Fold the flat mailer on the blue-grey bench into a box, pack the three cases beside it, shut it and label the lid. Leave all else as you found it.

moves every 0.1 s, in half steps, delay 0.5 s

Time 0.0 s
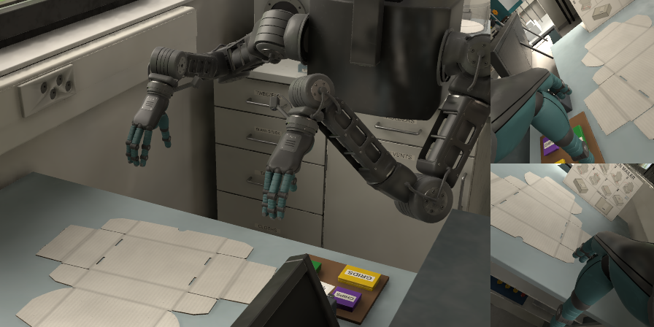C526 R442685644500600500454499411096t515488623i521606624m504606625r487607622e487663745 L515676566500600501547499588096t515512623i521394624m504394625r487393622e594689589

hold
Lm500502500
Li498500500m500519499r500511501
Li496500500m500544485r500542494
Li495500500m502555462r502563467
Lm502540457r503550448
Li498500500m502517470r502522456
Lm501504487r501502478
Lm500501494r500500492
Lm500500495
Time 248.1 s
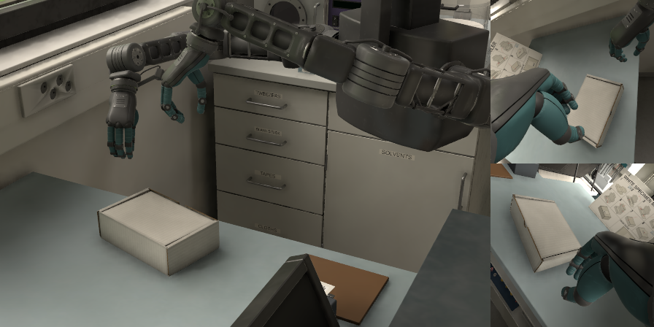C526 R430681636499600498493497400021t515529624i521565625m504565625r487565622e474643738 L471636598524597500596476515031t515476624i521431625m504431625r488429622e560606556

R580498427488506503500 L515468479500512496500
R580498429488506503500 L506490494500504498500
R578498429488506503500
R578498429488506505500
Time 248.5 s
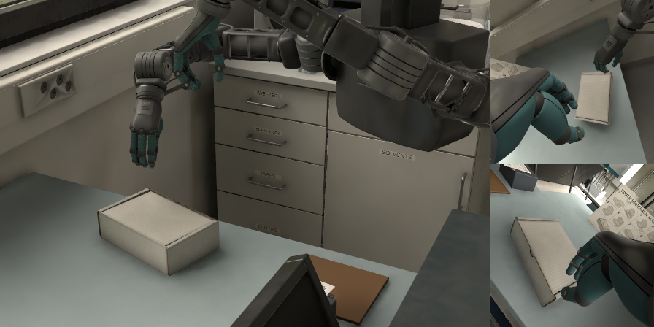C526 R447680620496599490489489401021t515529624i521565625m504565625r487565622e473645735 L481615584531595495594469486031t514477624i521430625m504430625r488429622e565600554

R580498427486506505500
R580500429484508505500
R580504429480508505500e494536424
R580506429478510507500e499542418
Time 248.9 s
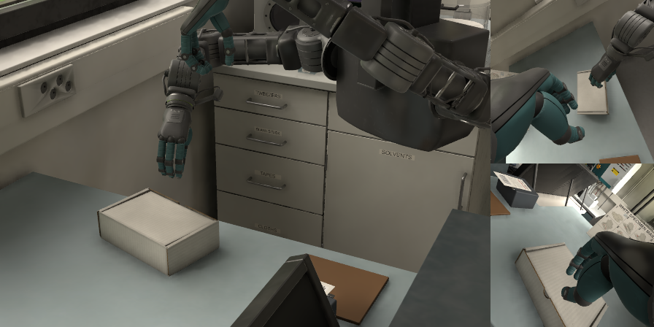C526 R464679604493598481485480403021t515529624i521565625m504565625r487565622e469648725 L484609580532594493592467478031t515477624i521430625m504430625r488429622e565599554

R580508431476512507500e509556413
R580508429474512507500e517562411
R582510429473512510500e527564406
R580510429473514510500e539564404
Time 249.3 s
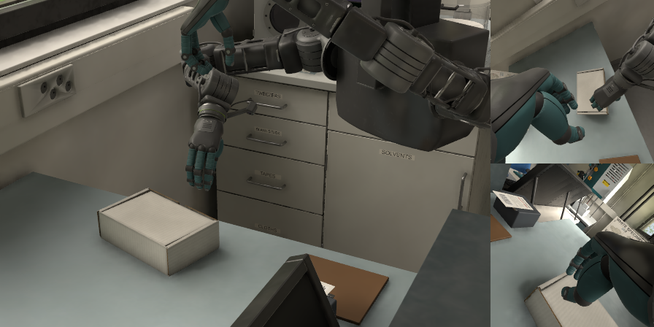C526 R483679586487594470480468407021t515529624i521565625m504565625r487565622e466655710 L484609580532594493592467478031t515477624i521430625m504430625r488429622e565599554

R580510431473514510500e549562405
R580510431473512510500e557558409
R580512429473512510500e565552408
R580512429473514510500e571544410
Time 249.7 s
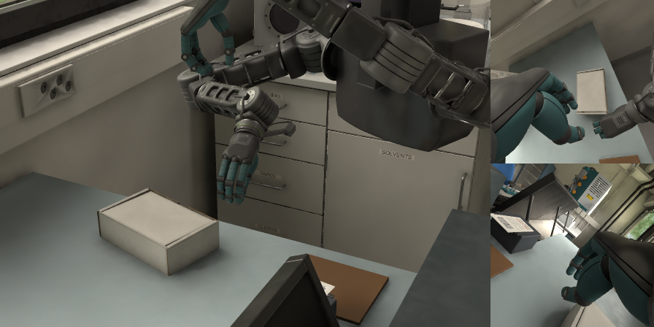C526 R498681573480588457476453415021t515529624i521565625m504565625r487565622e469668690 L484609580532594493592467478031t515477624i521430625m504430625r488429622e565599555

R580510429473514510500e577536413
R578508431475512509500e579528419
R567508444478510507500e570518436
R550506459482508505500e555510453
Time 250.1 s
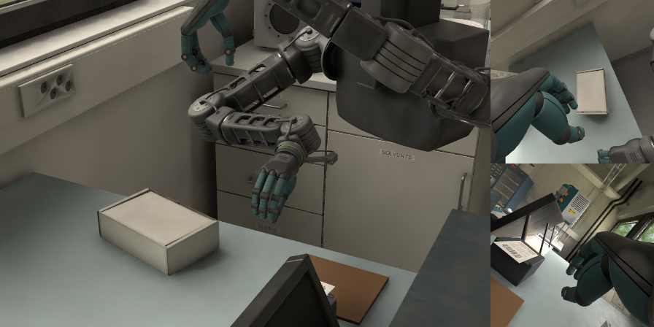C526 R515682557470576443471435429021t515529624i521565625m504565625r487565622e481680670 L484609580532594493592467478031t515477624i521430625m504430625r488429622e565599555

R525504479 L498500500
hold
R498500500
hold
